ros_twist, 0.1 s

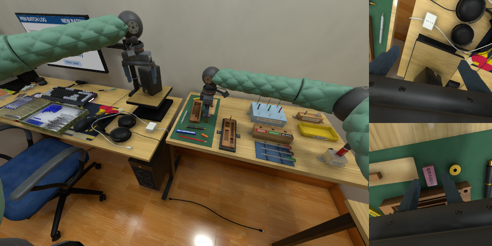R 796 -33 36, 0 0 -100, -100 9 0, 41. L 733 286 236, 0 0 -100, 0 100 0, 110. Camera 147 13 522, 74 9 -67, 13 -99 0

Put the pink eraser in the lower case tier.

right_twist: {linear: {x: -0.001, y: 0.002, z: -0.061}, angular: {x: 0.00, y: 0.00, z: 0.00}}
right_gripper: {position: 0.041}
left_twist: {linear: {x: 0.000, y: -0.001, z: 0.000}, angular: {x: 0.00, y: 0.00, z: 0.00}}
left_gripper: {position: 0.110}
